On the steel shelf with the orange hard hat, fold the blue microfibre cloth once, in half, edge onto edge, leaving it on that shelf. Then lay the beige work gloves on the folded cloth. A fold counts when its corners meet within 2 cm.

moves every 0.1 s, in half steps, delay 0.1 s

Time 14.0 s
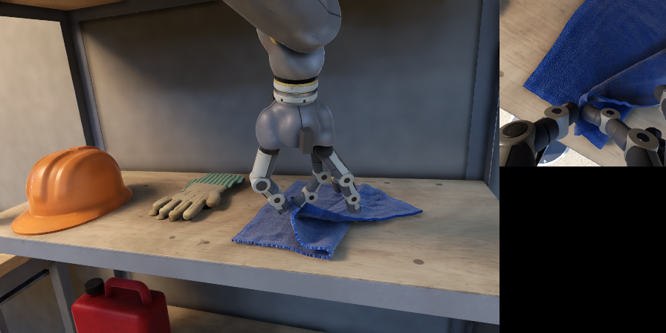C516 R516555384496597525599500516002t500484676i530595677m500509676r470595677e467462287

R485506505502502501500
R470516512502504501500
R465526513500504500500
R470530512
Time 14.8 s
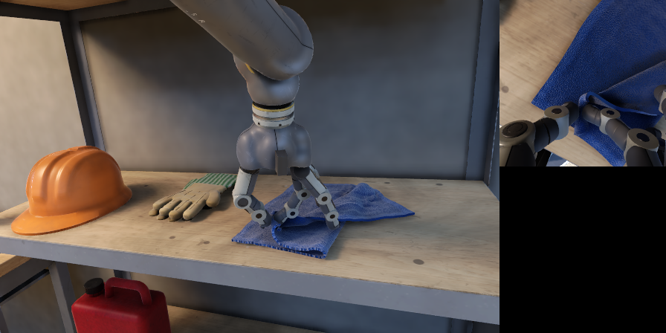C516 R508563388496597526599501513002t500484676i530595677m500509676r470595677e466462289

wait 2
Rt500508496i500503498m500490495r500503498
Rt500495499i500514492m500505500r500514492
Rt500480500i500517491m500523502r500517491
Rt500476500i500522487m500529502r500522487
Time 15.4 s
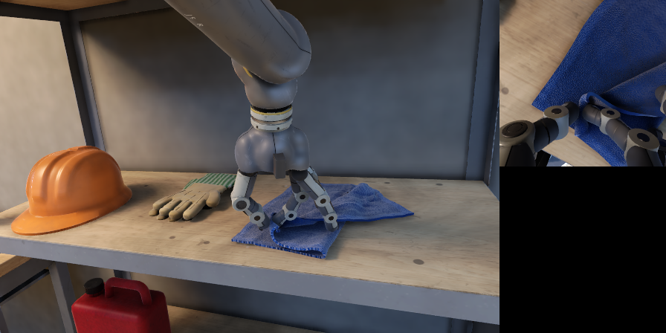C516 R508563388496597526599501513006t500482675i530601673m500511676r470602673e466462289

Rt500478500i500518487m500527501r500518487
Rt500487500m500514500
Rt500495500i500508493r500508493
hold
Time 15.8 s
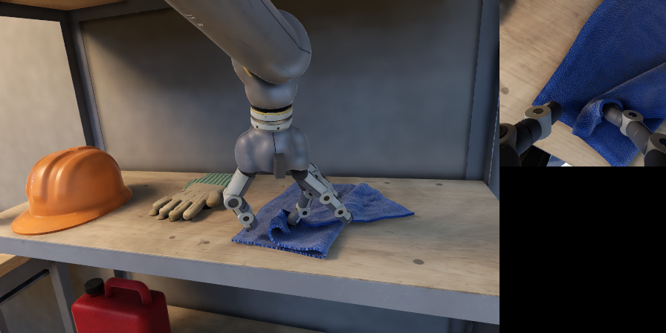C516 R508563388496597526599501513055t500460676i530621660m500538678r470621660e466462289

hold
hold
R499486497
R495460496500502500500
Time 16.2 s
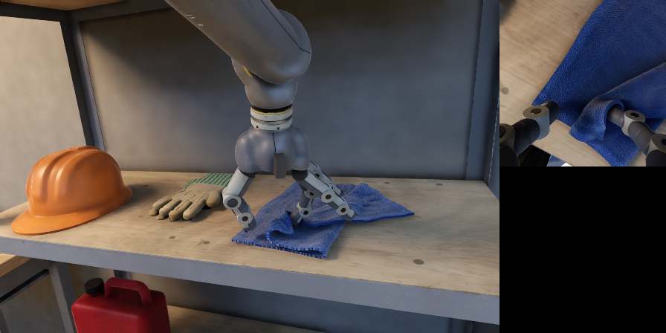C516 R508563388496597526599501513057t500459676i530625657m500539678r470625657e466462289

R506440483497510503500
R526434463490524505500
R555456454485538507500
R582490462485546507500
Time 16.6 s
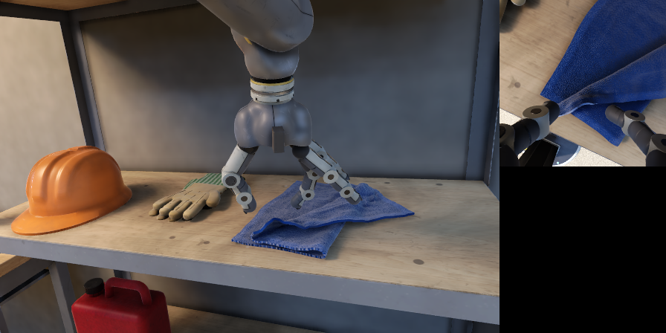C516 R511551382497597522600503500057t500459676i530625657m500539678r470625657e464461285

R598516487483548506500
R606524519483546505500
R605522545484540503500
R600520558487536502500
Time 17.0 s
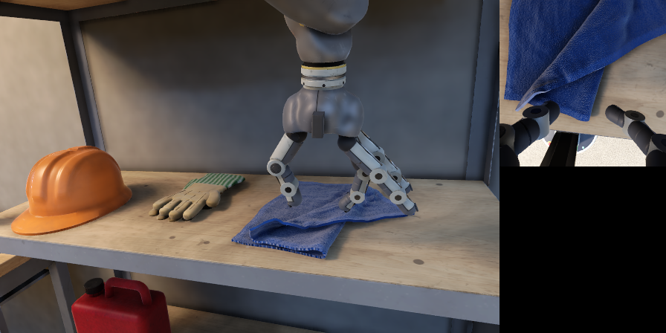C516 R533553382498599511593506465057t500459676i530625657m500539678r470625657e476468301

R594518564489534500500
R586514563492530499500
R573512556492524497500
R556510546495518496500
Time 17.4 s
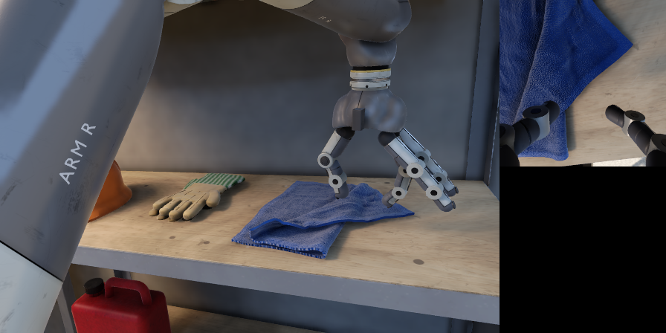C516 R553557395499600502582502442057t500459676i530625657m500539678r470625657e490484321

R535506532499512497500
R516500514
hold
R498498499500500500500
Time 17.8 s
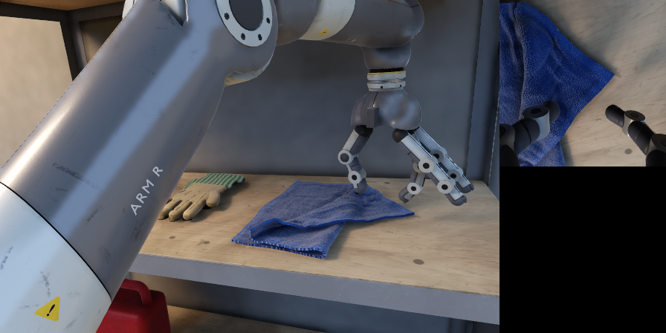C516 R560558401500600500577500436057t500459676i530625657m500539678r470625657e494491326

hold
R500502500
hold
hold
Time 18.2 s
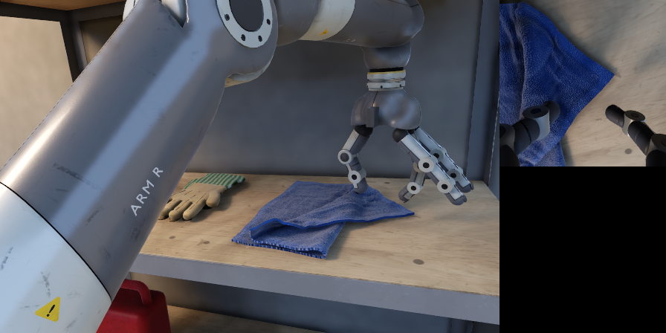C516 R559558401500600500577500436057t500459676i530625657m500539678r470625657e494491327

hold
hold
R512502509500490500500
R523508519501480498500
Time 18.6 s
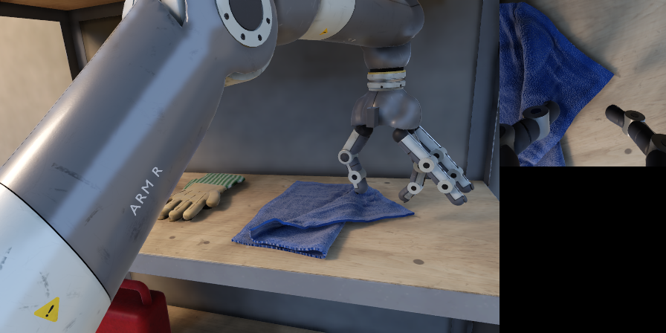C516 R560558401500600500578500437057t500459676i530625657m500539678r470625657e494491327

R528520523501478498500
R522528521500480500500
R515530516500484500500
R511532510500490500500
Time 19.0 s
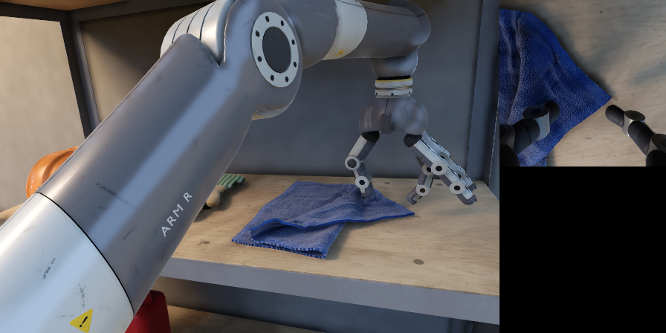C516 R565563405500600500587500450057t500459676i530625657m500539678r470625657e500499331

R505526504
R502518501
R500508500
hold
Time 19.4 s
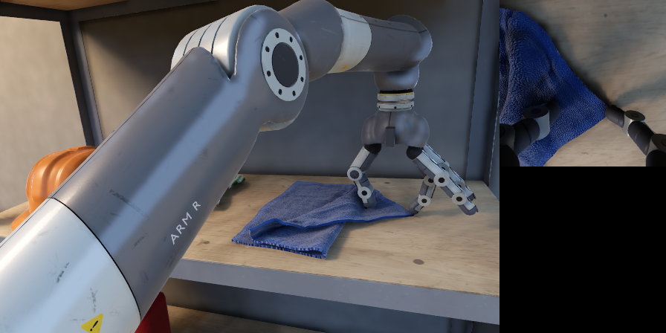C516 R566568406500600500588500453057t500459676i530625657m500539678r470625657e501502332

R500502500
hold
Rt500504500m500496500
R495502502t500512500m500488500
R490502505
R489504507t500512500m500488500
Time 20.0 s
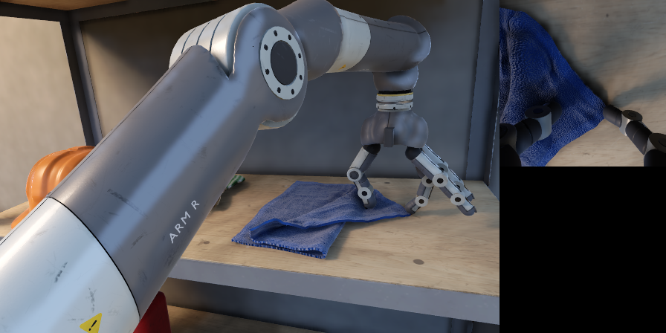C516 R565568407500600500588500453041t500466676i530625657m500531678r470625657e500501332

R490504505t500512500m500488500
R490504505t500512500m500488500
R489504507t500512500m500489500
R491504507t500504499i500498502m500494498r500498502
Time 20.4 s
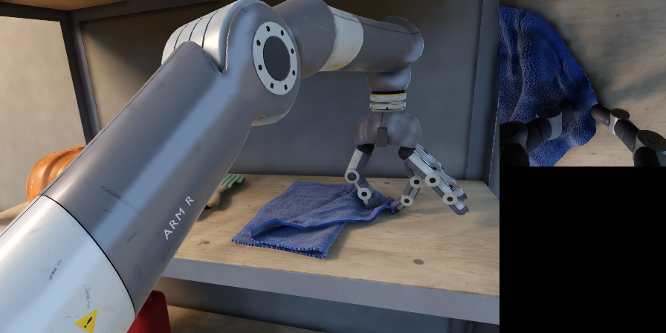C516 R562568408500600500588500453016t500478676i530625657m500518678r470625657e499501332

R492506505t500508497i500493506m500487495r500493506
R492506504t500511496m500483493
R492504504i500492506r500493506
R497502503i500492506r500492506
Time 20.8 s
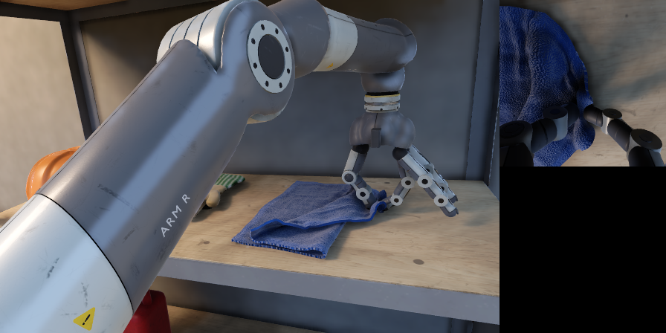C516 R561568409500600500588500453003t500484674i530619662m500511675r470619662e498500332

Ri500492506r500492506
Ri500492505r500492506
Ri500492505r500492505
Rt500508497i500492505r500493505
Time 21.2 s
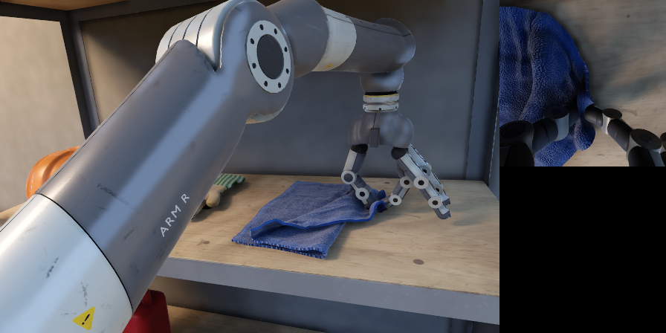C516 R561568409500600500588500453003t500485674i530609669m500511676r470611668e498500333

Ri500492505r500496503
Ri500492505r500496502
Ri500494503r500501499
hold
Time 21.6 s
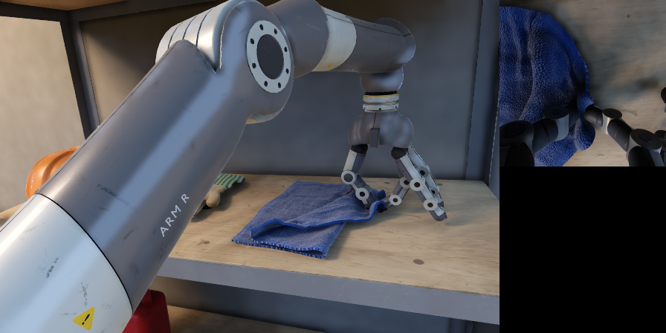C516 R561568409500600500588500453003t500485674i530600674m500511676r470604673e498500333

hold
R494484504509502493500i500497501
R486466510518506485500i500497501
R470446517525512477500i500497501
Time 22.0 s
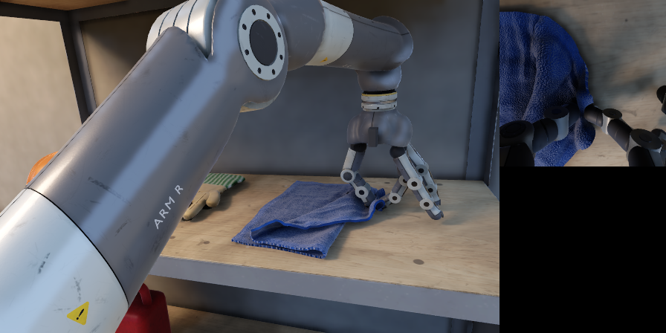C516 R560566410503600504588499452003t500485674i530597676m500511676r470602674e496497331

R460438528529518472500
R450444544528526470500
R439460556523532472500
R434482565514538473500m500487495
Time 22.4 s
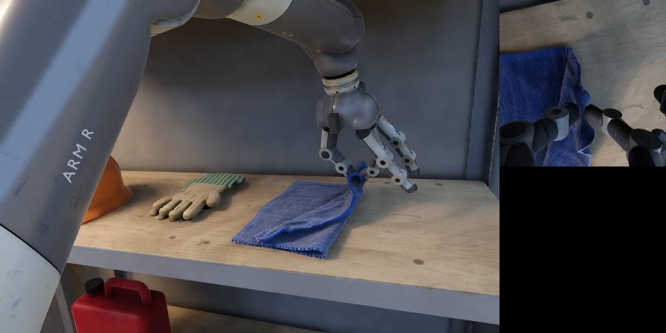C516 R551554418526594522578493437003t500485674i530594676m500511676r470602674e480480322

R437498567505544474500
R458510546497542478500
R482516521494534483500t500508497
R499510504495520490500
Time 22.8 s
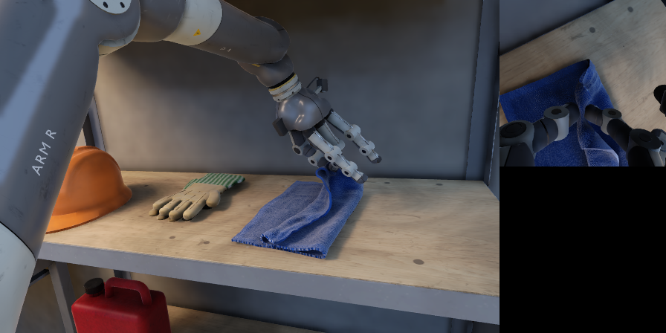C516 R540554429548587511551482416003t500485674i530594676m500511676r470602674e463486333

R503502499498508495500
R501500498
hold
hold
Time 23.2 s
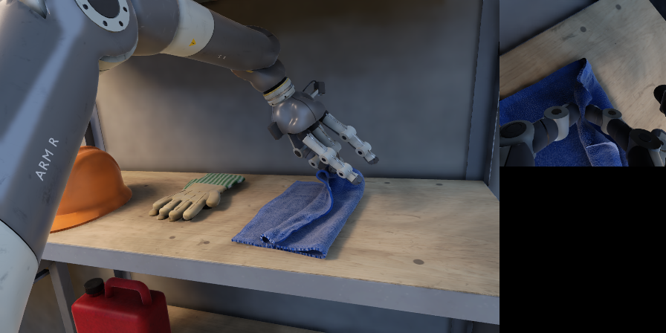C516 R540555429551586508547480414003t500485674i530594676m500511676r470602674e462487335

hold
hold
R500502500
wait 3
R486504516499500502500
